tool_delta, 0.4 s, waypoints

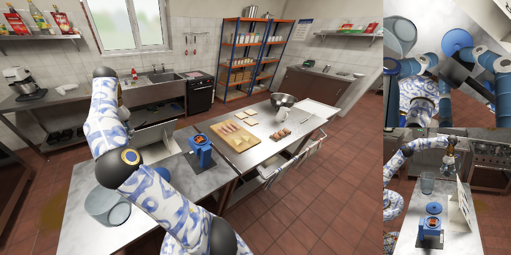R -305 382 440, -5 100 -5, 80 6 60, 36, tips 0 -22 144, 26 11 146, -25 10 145. Base. Camera 714, 0 61 79, 100 0 0

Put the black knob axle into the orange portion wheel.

R512621492486514547486t500500500i489498496m510499497 B500500500
